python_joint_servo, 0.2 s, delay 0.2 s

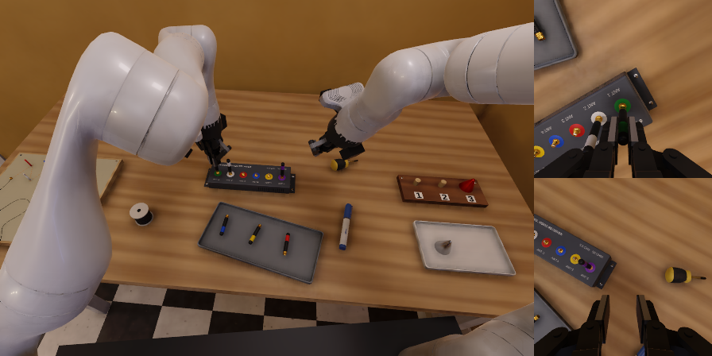R joints 19 9 0 115 -1 28 2, 500 -170 193, 44 17 -88, 35 -94 0, 27. L joints 49 47 51 77 -37 73 -138, 569 110 102, 0 0 -100, 63 78 0, 9. Camera 50 -4 670, 61 -4 -79, -7 -100 0
right.servo_j([0.329, 0.151, -0.008, 2.012, -0.026, 0.493, 0.042])
right.gripper.move(0.027)
left.servo_j([0.857, 0.825, 0.889, 1.337, -0.639, 1.277, -2.404])
left.gripper.move(0.009)

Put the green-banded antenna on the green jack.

left.servo_j([0.816, 0.797, 0.792, 1.341, -0.569, 1.238, -2.310])
left.gripper.move(0.005)
